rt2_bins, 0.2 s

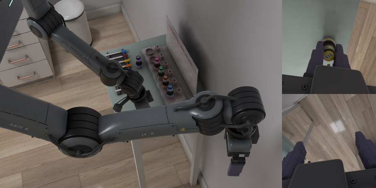R 640 -178 356, 0 0 -100, 0 -100 0, 94. L 383 150 54, 19 8 -98, 37 -93 0, 22. Base. Camera 492 -605 1162, -10 60 -79, 100 7 -7

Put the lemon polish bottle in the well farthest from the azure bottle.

0 128 128 128 128 128 128 0 128 128 128 128 128 128 215 128 128 128
